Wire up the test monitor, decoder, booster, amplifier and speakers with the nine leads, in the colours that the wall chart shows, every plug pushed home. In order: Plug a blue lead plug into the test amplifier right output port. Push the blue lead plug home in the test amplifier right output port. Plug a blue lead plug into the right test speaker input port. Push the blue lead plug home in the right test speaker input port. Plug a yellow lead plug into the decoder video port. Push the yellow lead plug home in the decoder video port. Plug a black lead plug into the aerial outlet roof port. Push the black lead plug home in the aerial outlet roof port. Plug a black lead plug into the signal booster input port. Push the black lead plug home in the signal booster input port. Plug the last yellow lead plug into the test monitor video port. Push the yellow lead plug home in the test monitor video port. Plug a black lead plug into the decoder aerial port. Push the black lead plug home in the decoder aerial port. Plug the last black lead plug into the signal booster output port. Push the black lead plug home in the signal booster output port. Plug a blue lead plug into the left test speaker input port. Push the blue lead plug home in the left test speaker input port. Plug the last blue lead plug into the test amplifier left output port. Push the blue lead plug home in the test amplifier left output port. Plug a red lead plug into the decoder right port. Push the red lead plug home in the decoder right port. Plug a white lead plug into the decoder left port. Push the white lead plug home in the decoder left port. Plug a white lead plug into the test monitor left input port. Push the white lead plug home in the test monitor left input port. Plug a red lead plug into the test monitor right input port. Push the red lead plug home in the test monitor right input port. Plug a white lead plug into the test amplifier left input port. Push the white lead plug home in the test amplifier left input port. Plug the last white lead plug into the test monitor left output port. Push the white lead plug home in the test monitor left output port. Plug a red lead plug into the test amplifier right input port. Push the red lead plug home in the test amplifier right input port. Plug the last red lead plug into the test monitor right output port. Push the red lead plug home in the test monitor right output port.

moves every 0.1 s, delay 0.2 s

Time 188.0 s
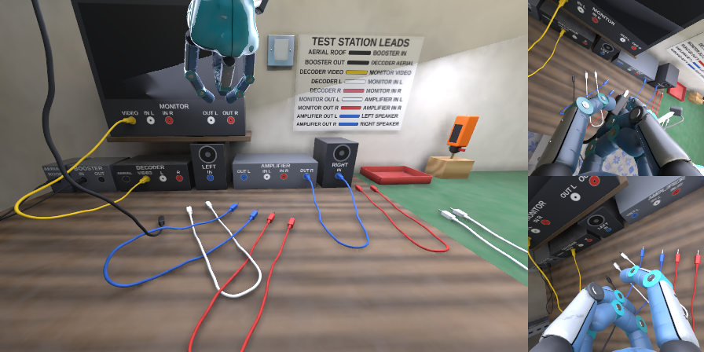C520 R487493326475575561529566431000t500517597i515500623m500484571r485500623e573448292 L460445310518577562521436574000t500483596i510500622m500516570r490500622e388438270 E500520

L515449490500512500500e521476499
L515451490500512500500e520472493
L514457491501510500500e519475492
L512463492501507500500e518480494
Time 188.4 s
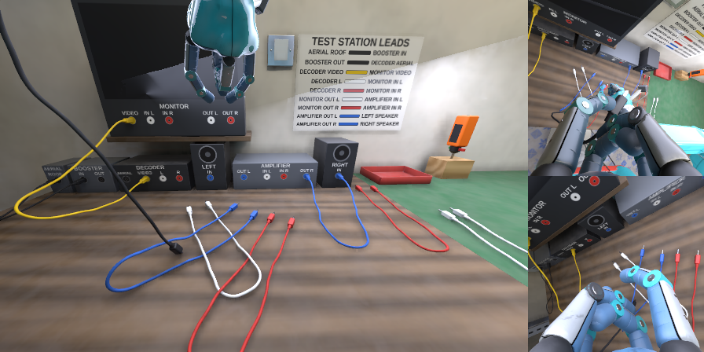C520 R487493326475575561529566431000t500517597i515500623m500484571r485500623e573448292 L467424306529577557534436569000t500483596i510500622m500516570r490500622e397427269 E500520

L509471494e516482494
L508476495e513482490
L507478495e512484490
L507477494e513484490
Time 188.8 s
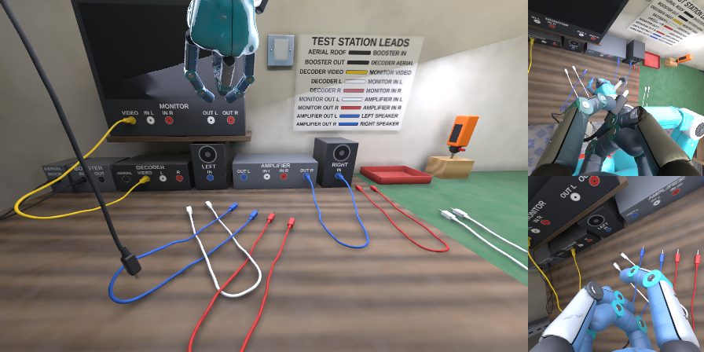C520 R487493326474575561529566431000t500517597i515500623m500484571r485500623e573448292 L472410303534577555540436565000t500483597i510500622m500516570r490500622e404419266 E500520

L507477495e513483489
L507479495e513486491
L504487496
hold
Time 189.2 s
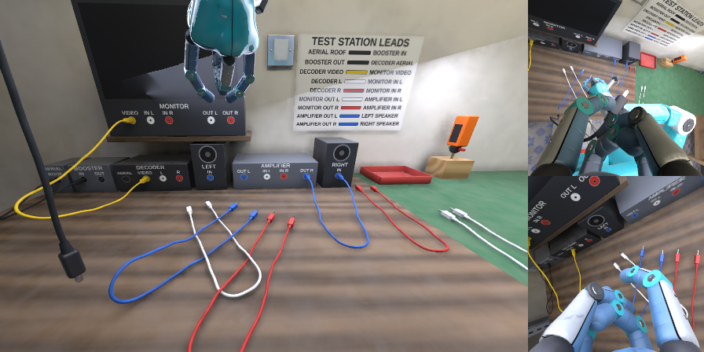C520 R487493326475575561529566431000t500517597i515500623m500484571r485500623e573448292 L475400301534577555540436565000t500483596i510500622m500516570r490500622e410412262 E500520

hold
hold
hold
hold
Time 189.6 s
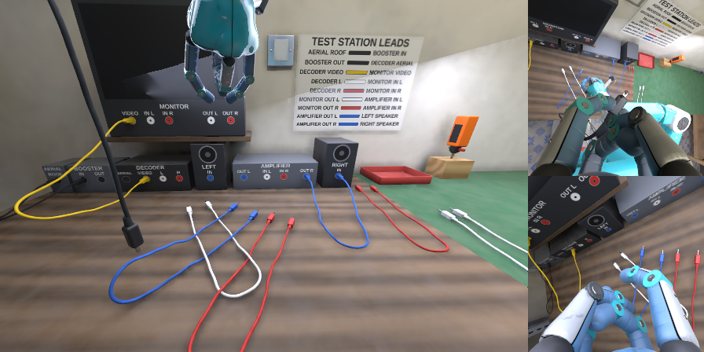C520 R487493326474575561529566430000t500517597i515500623m500484570r485500623e573448292 L475399301534576555540436565000t500483597i510500622m500516570r490500622e411412261 E500520

L500498499
hold
hold
hold
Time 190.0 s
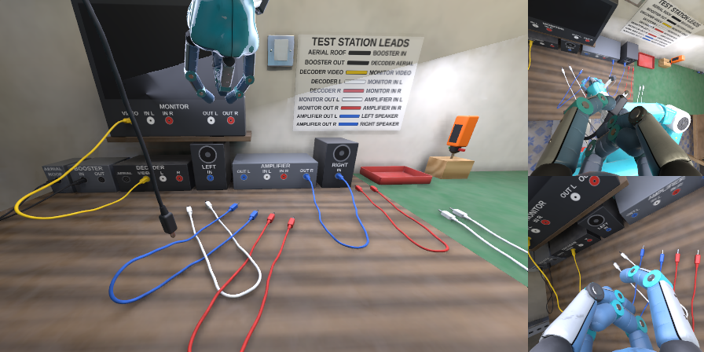C520 R487493326474575561529566431000t500517597i515500623m500484571r485500623e573448292 L475398301534576555540435565000t500483596i510500622m500516570r490500622e411412261 E500520

hold
hold
hold
hold
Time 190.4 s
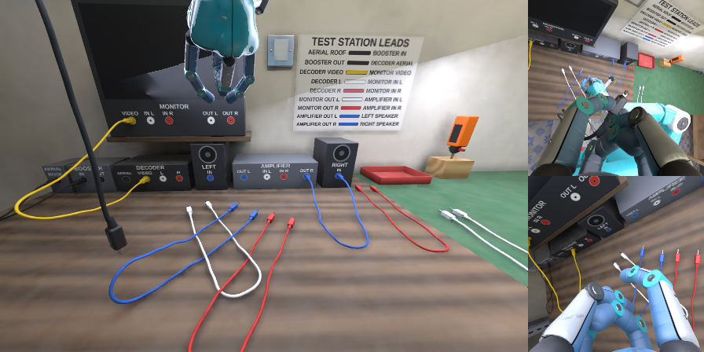C520 R487493326474575561529566431000t500517597i515500623m500484571r485500623e573448292 L475398301534576555540435565000t500483596i510500622m500516570r490500622e411412261 E500520

hold
hold
hold
hold
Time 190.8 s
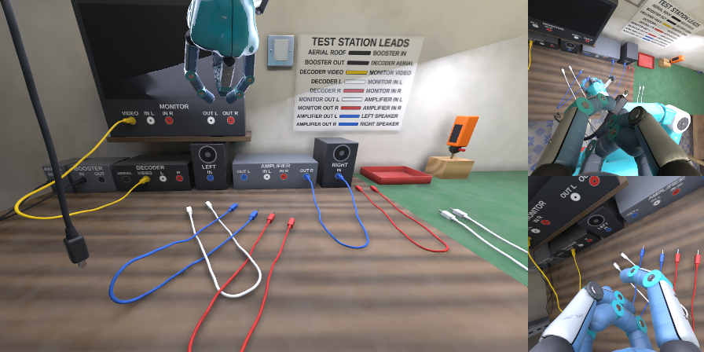C520 R487493326474575561529566431000t500517597i515500623m500484570r485500623e573448292 L475398301534576555540435565000t500483597i510500622m500516570r490500622e411412261 E500520

hold
hold
hold
hold
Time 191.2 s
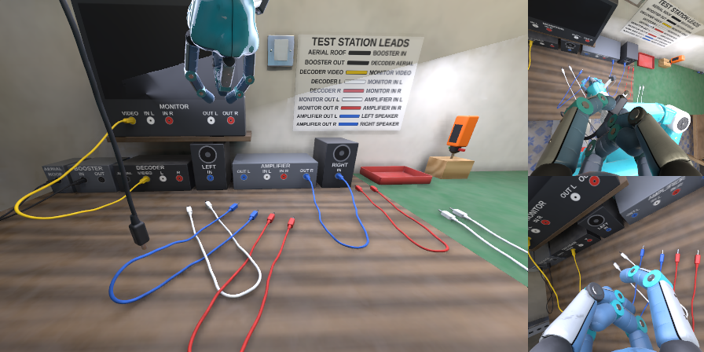C520 R487493326474575561529566431000t500517597i515500623m500484571r485500623e573448292 L475398301534576555540435565000t500483596i510500622m500516570r490500622e411412261 E500520

hold
hold
hold
hold
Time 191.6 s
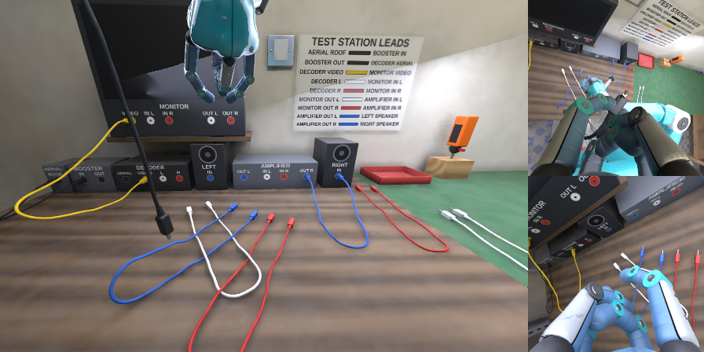C520 R487493326474575561529566431000t500517597i515500623m500484570r485500623e573448292 L475398301534576555540435565000t500483597i510500622m500516570r490500622e411412261 E500520

hold
hold
hold
hold
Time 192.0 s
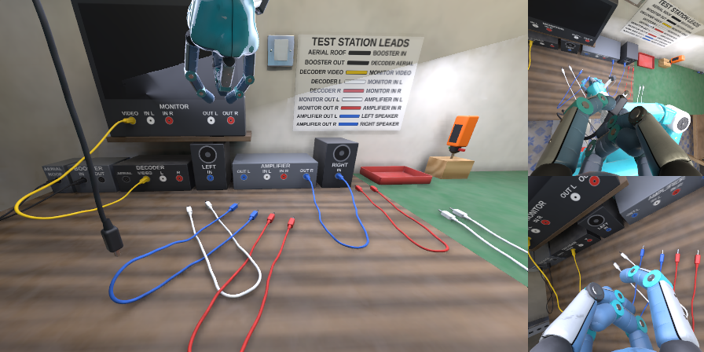C520 R487493326474575561529566431000t500517597i515500623m500484571r485500623e573448292 L475398301534576555540435565000t500483596i510500622m500516570r490500622e411412261 E500520

hold
hold
hold
hold
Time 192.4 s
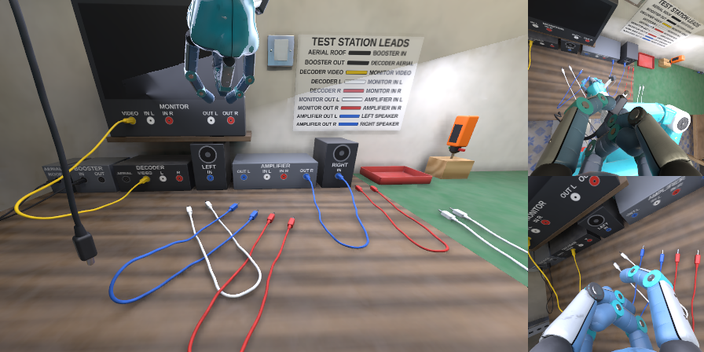C520 R487493326474575561529566431000t500517597i515500623m500484570r485500623e573448292 L475398301534576555540435565000t500483596i510500622m500516570r490500622e411412261 E500520

hold
hold
hold
hold
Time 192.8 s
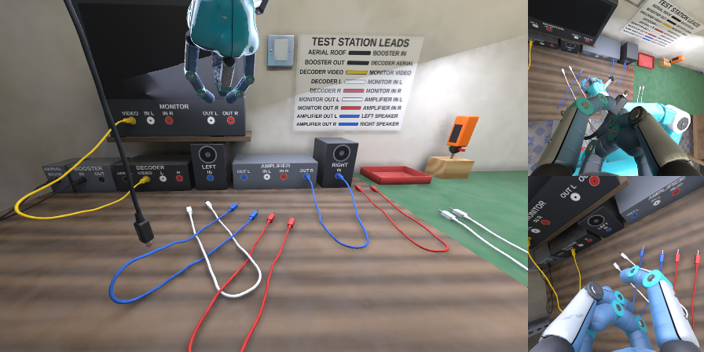C520 R487493326474575561529566431000t500517597i515500623m500484570r485500623e573448292 L475398301534576555540435565000t500483597i510500622m500516570r490500622e411412261 E500520

hold
hold
hold
hold
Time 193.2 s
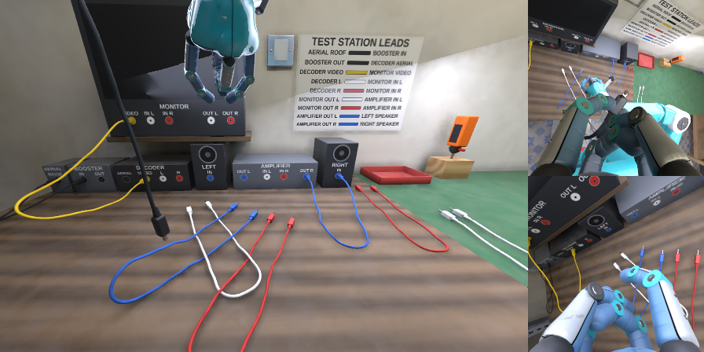C520 R487493326474575561529566431000t500517597i515500623m500484571r485500623e573448292 L475398301534576555540435565000t500483596i510500622m500516570r490500622e411412261 E500520

hold
hold
hold
hold
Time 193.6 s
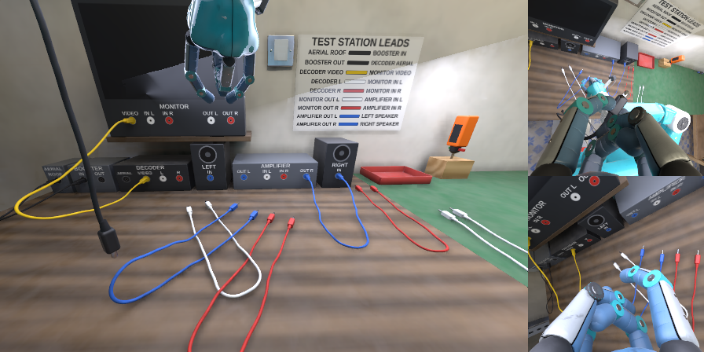C520 R487493326474575561529566431000t500517597i515500623m500484570r485500623e573448292 L475398301534576555540435565000t500483597i510500622m500516570r490500622e411412261 E500520

hold
hold
hold
hold
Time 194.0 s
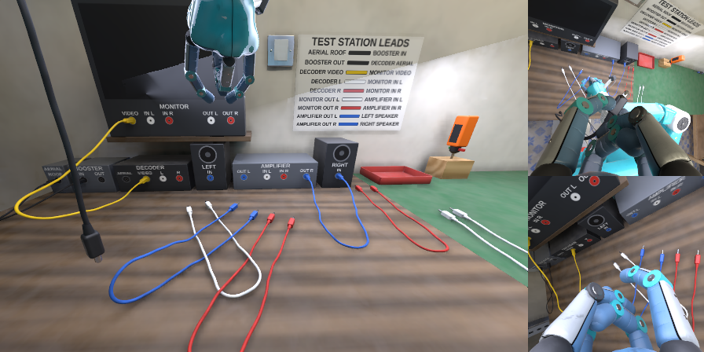C520 R487493326474575561529566431000t500517597i515500623m500484571r485500623e573448292 L475398301534576555540435565000t500483596i510500622m500516570r490500622e411412261 E500520

hold
hold
hold
hold
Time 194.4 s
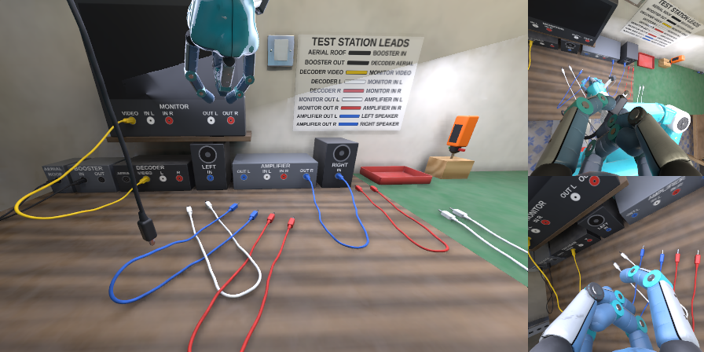C520 R487493326474575561529566431000t500517597i515500623m500484570r485500623e573448292 L475398301534576555540435565000t500483596i510500622m500516570r490500622e411412261 E500520

hold
hold
hold
hold
